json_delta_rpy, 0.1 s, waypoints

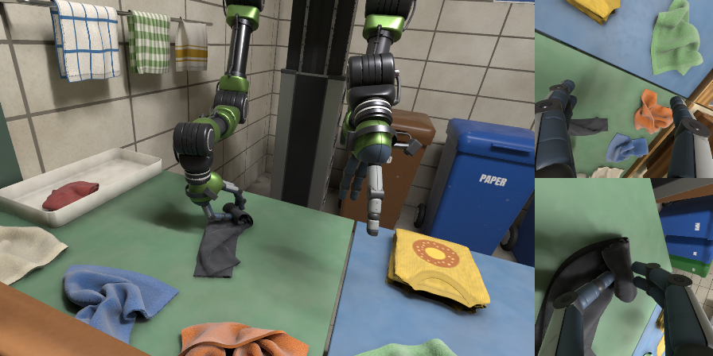R 482 -41 843, -56 41 -72, -58 42 69, 24, tips 0 -22 145, 12 19 147, -12 20 146. L 614 270 1012, 13 5 -99, 93 34 14, 126, tips 0 75 145, 12 -74 147, -12 -74 147. Base. Camera 1111 264 1273, -86 -29 -43, -36 93 8

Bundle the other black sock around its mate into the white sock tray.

{"right": {"position": {"x": 3.3, "y": -3.0, "z": 26.0}, "rotation": {"roll": -10.8, "pitch": -14.9, "yaw": 1.4}, "grip": 0.06, "thumb": {"thumb_x": 0.0, "thumb_y": 11.2, "thumb_z": -3.1}, "index": {"index_x": 0.0, "index_y": -8.2, "index_z": -2.1}, "middle": {"middle_x": 0.0, "middle_y": -8.2, "middle_z": -2.1}}, "left": {"position": {"x": 0.3, "y": 1.0, "z": 0.8}, "rotation": {"roll": -0.2, "pitch": -0.2, "yaw": 0.6}}, "base": {"forward": -0.4, "left": 0.1, "turn_left": 0.0}}
